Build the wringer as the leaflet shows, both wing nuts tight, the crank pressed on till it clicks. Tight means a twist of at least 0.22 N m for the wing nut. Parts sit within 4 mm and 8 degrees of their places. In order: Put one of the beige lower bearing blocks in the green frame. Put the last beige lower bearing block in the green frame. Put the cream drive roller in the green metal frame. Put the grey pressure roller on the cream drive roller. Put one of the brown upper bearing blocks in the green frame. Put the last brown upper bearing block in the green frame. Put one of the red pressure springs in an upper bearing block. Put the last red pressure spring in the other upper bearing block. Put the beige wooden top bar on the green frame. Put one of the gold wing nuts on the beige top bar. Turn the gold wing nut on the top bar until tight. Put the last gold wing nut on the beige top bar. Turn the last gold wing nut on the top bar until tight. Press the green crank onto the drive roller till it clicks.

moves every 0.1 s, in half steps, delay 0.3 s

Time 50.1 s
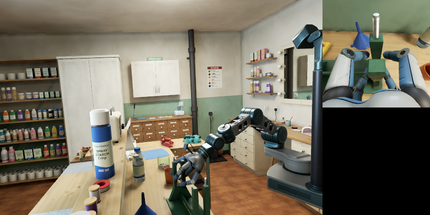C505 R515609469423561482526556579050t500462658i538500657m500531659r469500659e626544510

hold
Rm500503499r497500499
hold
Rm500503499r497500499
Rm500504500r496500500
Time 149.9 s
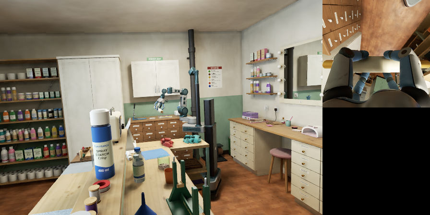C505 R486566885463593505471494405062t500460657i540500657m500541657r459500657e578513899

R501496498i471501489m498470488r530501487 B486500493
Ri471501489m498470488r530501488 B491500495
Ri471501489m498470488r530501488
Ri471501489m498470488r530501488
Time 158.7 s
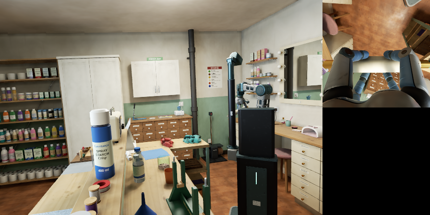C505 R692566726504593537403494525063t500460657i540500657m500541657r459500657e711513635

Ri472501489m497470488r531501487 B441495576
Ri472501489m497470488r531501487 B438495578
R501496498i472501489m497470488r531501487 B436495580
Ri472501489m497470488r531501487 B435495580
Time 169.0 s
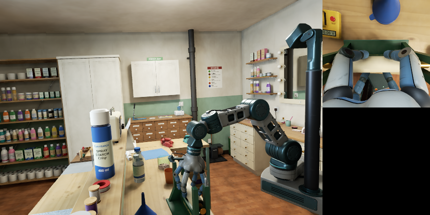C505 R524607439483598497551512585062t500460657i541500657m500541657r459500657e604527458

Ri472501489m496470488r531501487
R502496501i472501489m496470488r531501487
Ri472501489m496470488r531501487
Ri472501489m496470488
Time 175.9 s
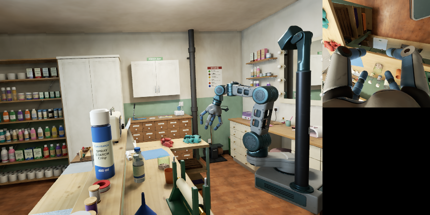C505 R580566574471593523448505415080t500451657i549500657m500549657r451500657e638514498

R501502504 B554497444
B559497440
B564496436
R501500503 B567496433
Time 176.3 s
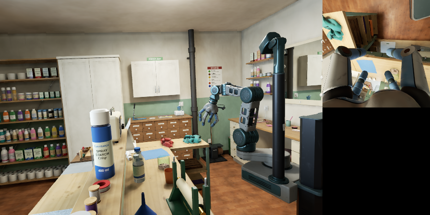C505 R583566605475593527436505423080t500451657i549500657m500549657r451500657e631514520

R501500503500502500500 B569495430
B570495429
B571495429
B572495429
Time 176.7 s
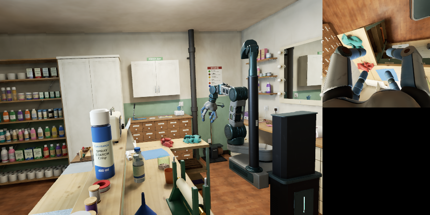C505 R596566647481593531422505437080t500451657i549500657m500549657r451500657e626514553

B572495428
B570495430
B568495432
B565496435
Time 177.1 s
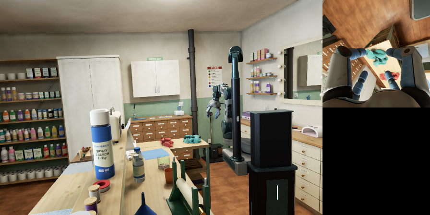C505 R620566690488593535410505457080t500451657i549500657m500549657r451500657e628514592

B562496439
B558496442
B553497446
B547497453
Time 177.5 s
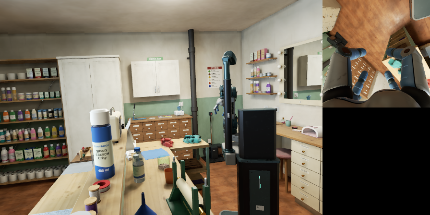C505 R651567725496593537403505476080t500451657i549500657m500549657r451500657e638514627

B542498459
B536498465
B529498471
R497498497 B522499478
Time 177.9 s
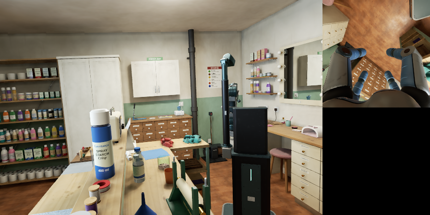C505 R679566746502593537400505493080t500451657i549500657m500549657r451500657e652514653

B515499488
R496500499500498500500 B508499494
hold
hold
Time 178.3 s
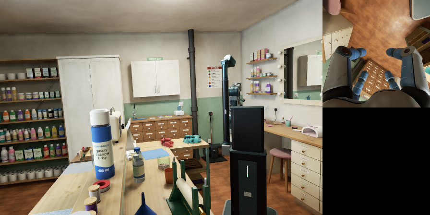C505 R695566756505593537400505501080t500451657i549500657m500549657r451500657e661514667

hold
hold
B500500500
B504500503
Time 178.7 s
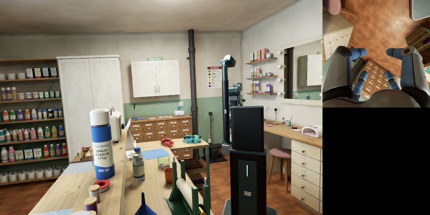C505 R695566757505593537400505500080t500451657i549500657m500549657r451500657e662514669

B511500508
B518500515
B525501524
R497500501 B532501531
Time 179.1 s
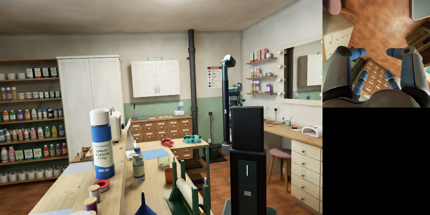C505 R696566757505593537400505500080t500451657i549500657m500549657r451500657e663514669

B539502535
B546502538
B552503542
B556503545
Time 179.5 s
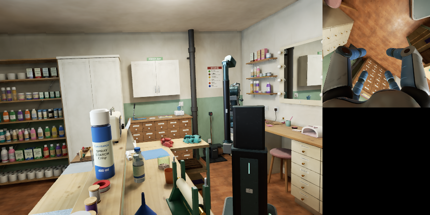C505 R693566769502593537400505494080t500451657i549500657m500549657r451500657e665514678

B561504548
B565504549
B568504551
B569505551
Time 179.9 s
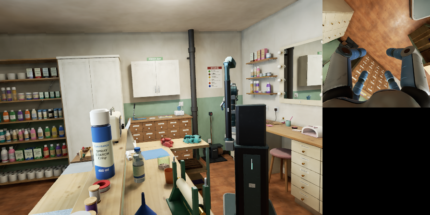C505 R685566792498593537402505482080t500451657i549500657m500549657r451500657e668514697

B571505552
R498500499 B572505550
B572504549
B570504548
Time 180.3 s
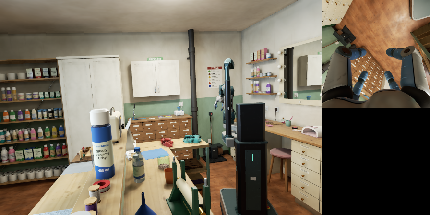C505 R670566819492593536406505467080t500451657i549500657m500549657r451500657e669514722

B568504547
B566504546
B562504543
B558503540
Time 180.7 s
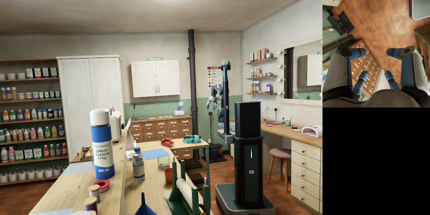C505 R652567844486593534412505452080t500451657i549500657m500549657r451500657e666514748

B553503536
B548502533
B542502528
B535502523
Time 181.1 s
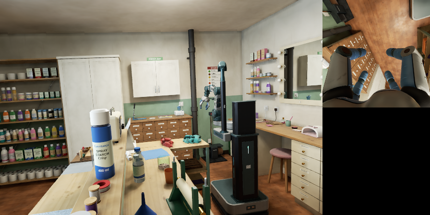C505 R633567864482593532419505441080t500451657i549500657m500549657r451500657e660514771

R503498499 B528501519
R503498499 B521501512
B513501506
B506501502
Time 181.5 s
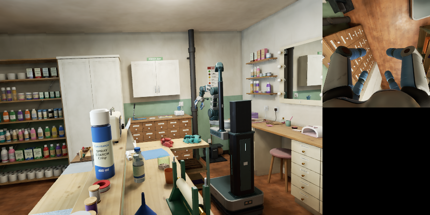C505 R619567875479593530425505434080t500451657i549500657m500549657r451500657e653514786

hold
hold
hold
hold
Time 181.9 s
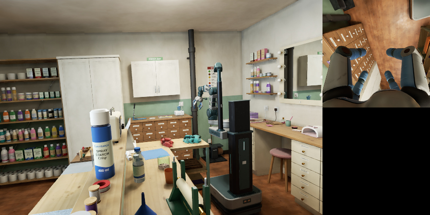C505 R616566879479593530426505433080t500451657i549500657m500549657r451500657e651514792

B501500500
B503500501
B505500504
B508500507
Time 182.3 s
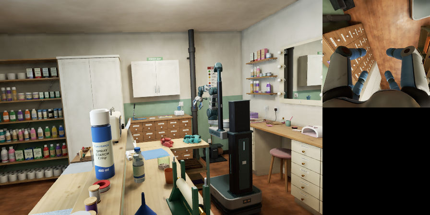C505 R616566879479593530426505433080t500451657i549500657m500549657r451500657e651514792

B512500509
B516500511
B519500512
B522500514
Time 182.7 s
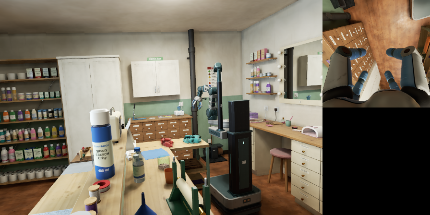C505 R613566880478593530427505431080t500451657i549500657m500549657r451500657e650514793

B526500517
B529500520
B532500523
B535500526
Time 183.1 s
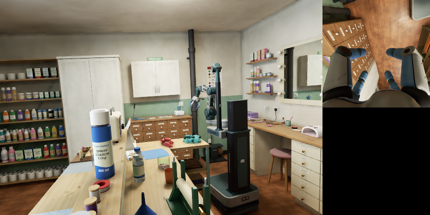C505 R606566885477593529431505428080t500451657i549500657m500549657r451500657e647514799

R498500499 B537501529
B540501531
B543501533
B546501535
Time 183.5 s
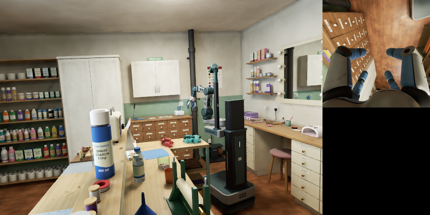C505 R592566892474593527437505423080t500451657i549500657m500549657r451500657e641514809

B549501539
B551502541
B554502543
B556502544
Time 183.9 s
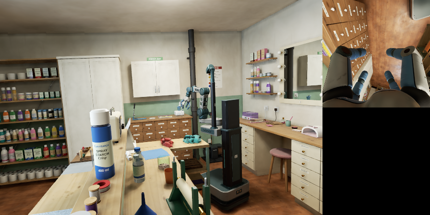C505 R574566899472593524445505417080t500451657i549500657m500549657r451500657e631514822

B558502545
B560503548
B563503550
B564503551
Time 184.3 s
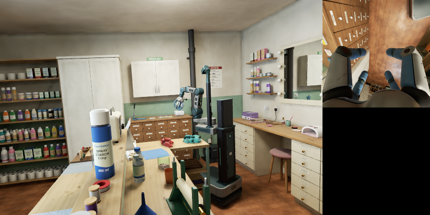C505 R550566906469593520457505410080t500451657i549500657m500549657r451500657e617514836

B566503551
B568503553
B569504555
B570504556
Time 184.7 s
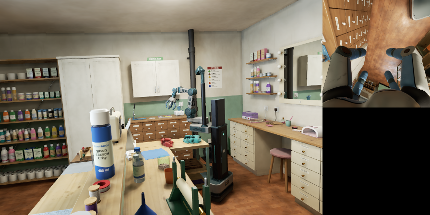C505 R521567909466593515471505404080t500451657i549500657m500549657r451500657e598514850

B571504556
B573504556
B574504558
B574504558
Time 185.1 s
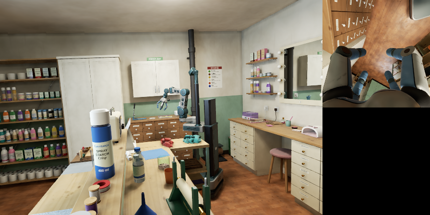C505 R490566907464593509487505401080t500451657i549500657m500549657r451500657e576514862

R501500498 B575505559
B576505559
B576505558
B576504558
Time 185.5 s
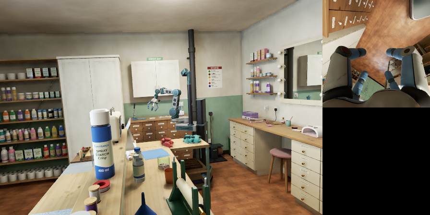C505 R457566900463593502505505400080t500451657i549500657m500549657r451500657e550514871

B576505558
B576505559
B575505558
B575504556
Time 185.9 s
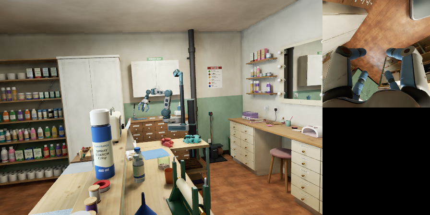C505 R425566886463593496524505403080t500451657i549500657m500549657r451500657e521514875

B575504556
B574504556
B573504556
B572504554
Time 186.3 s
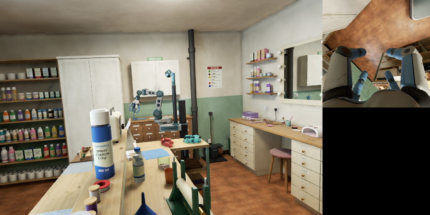C505 R396566867465593489541505409080t500451657i549500657m500549657r451500657e493514874

B571504554
B570503552
B569503551
B567503551
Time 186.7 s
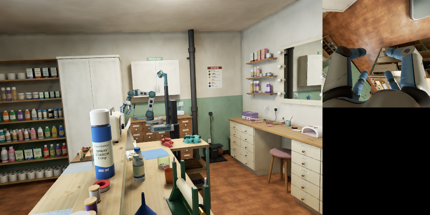C505 R372566843467593483557505418080t500451657i549500657m500549657r451500657e466514867

B565503551
B563503549
B562503547
B560503545
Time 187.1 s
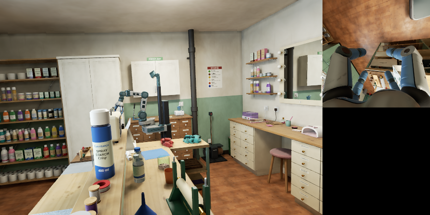C505 R354567818471593478569505428080t500451657i549500657m500549657r451500657e442514857

B557502543
B555502542
B553502541
B551502539
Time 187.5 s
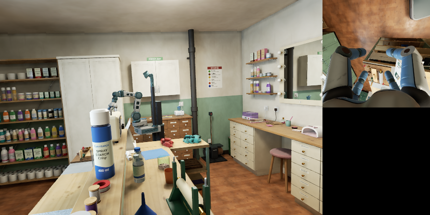C505 R341567793474593474579505439080t500451657i549500657m500549657r451500657e423514845

B548502536
B545502534
B542501532
B540501529
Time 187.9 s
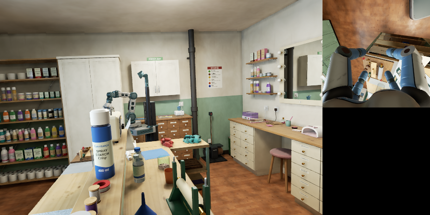C505 R333567771478593471586505450080t500451657i549500657m500549657r451500657e407514832

R497500501 B537501528
B534501526
B531501523
B528501520
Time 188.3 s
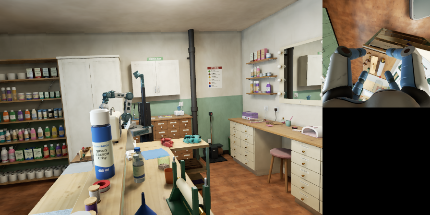C505 R329567752481593468591505459080t500451657i549500657m500549657r451500657e396514820

B525500517
B521500514
B518500514
B515500513
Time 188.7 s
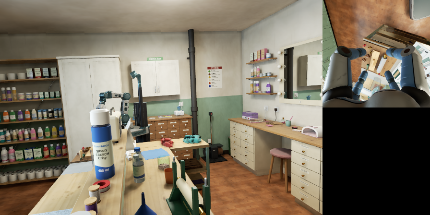C505 R327567738483593467594505466080t500451657i549500657m500549657r451500657e389514811

B512500510
B508500508
B505500506
hold
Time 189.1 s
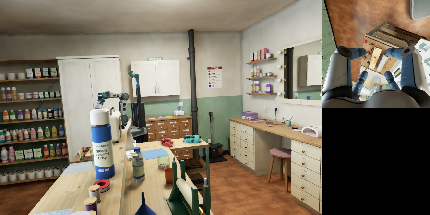C505 R326567731484593467595505469080t500451657i549500657m500549657r451500657e384514805

hold
hold
R503506492501506498500 B500500500
R506516481500516494500
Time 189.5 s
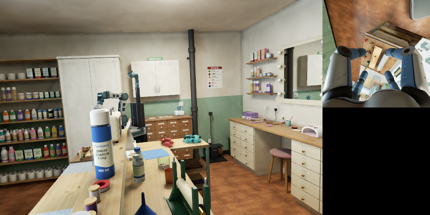C505 R326567729485593466595505470080t500451657i549500657m500549657r451500657e383514803

R514530465500530487500
R520542452502544482500
R526554435503556478500
R530562423504566476500
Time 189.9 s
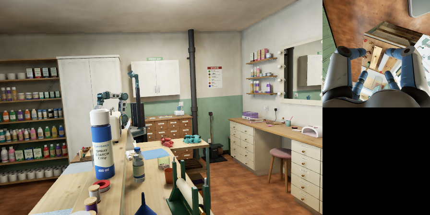C505 R327569726485593468593502463080t500451657i549500657m500549657r451500657e383513802

R531566420506570477500
R531566420505572479500
R531568420504572480500
R531568420506574481500
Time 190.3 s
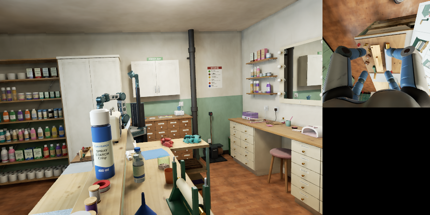C505 R332581713489597476568490427080t500451657i549500657m500549657r451500657e378513792

R531568420506574483500
R531568420507574485500
R531566420507574485500
R529566421508572488500
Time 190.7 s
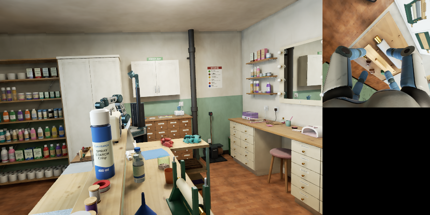C505 R339595696493599487519488402080t500451657i549500657m500549657r451500657e372518773

R525560430508564490500
R522550442506554494500
R513532460503538497500
R507520473501522496500
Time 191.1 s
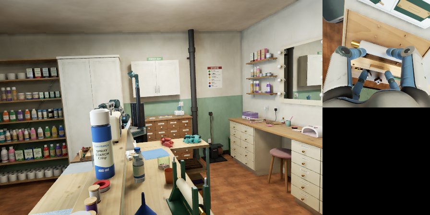C505 R346609680498600497465496406080t500451657i549500657m500549657r451500657e368530752

R502508488501510498500
hold
hold
hold
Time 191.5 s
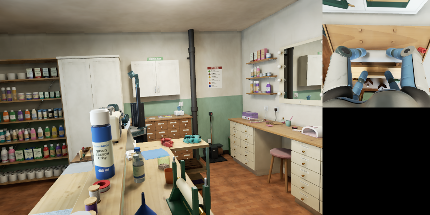C505 R349616672500600500443500418080t500451657i549500657m500549657r451500657e366542742

hold
hold
R500506500
R500516500
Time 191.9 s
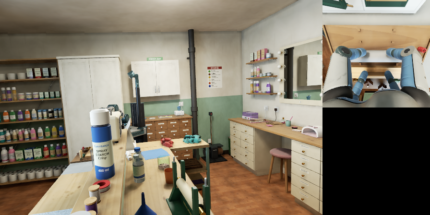C505 R349616672500600500443500418080t500451657i549500657m500549657r451500657e366543741

R498528499500502500500
R498536499
R500540500
R500538500e505512497
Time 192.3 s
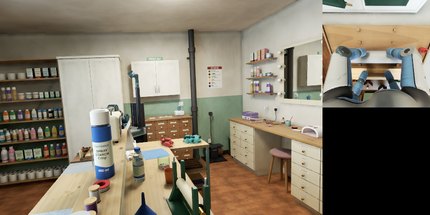C505 R349618672500600500443500418080t500451657i549500657m500549657r451500657e366543741

R500532500e505512497
R500526500e503508499
R499518502e501504498
R499510502e500502500
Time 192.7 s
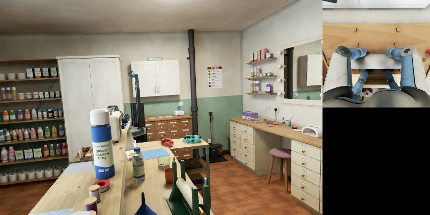C505 R349626672500600500442500418080t500451657i549500657m500549657r451500657e366545740

R500504500e502502501
hold
hold
hold
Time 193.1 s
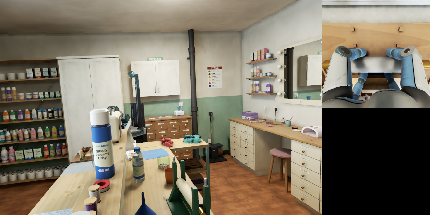C505 R349630672500600500442500418080t500451657i549500657m500549657r451500657e366547739

Rt500505500i495500500m500495500r504500500
hold
Rt500505500r504500500
Rt500505500i495500500m500496500r504500500
Rt500505500m500495500r504500500
Rt500505500i496500500r504500500
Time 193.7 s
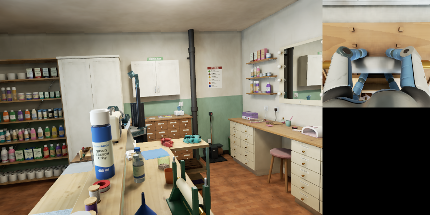C505 R349630672500600500442500418073t500454657i546500657m500546657r453500657e367547739

Rt500501500i499500500m500499500r501500500
Rt500508498i488500497m500488497r512500497
Rt500515495i476500492m500476492r524500493
Rt500521492i469500488m500468488r531500488
hold
Ri472500489r529500489
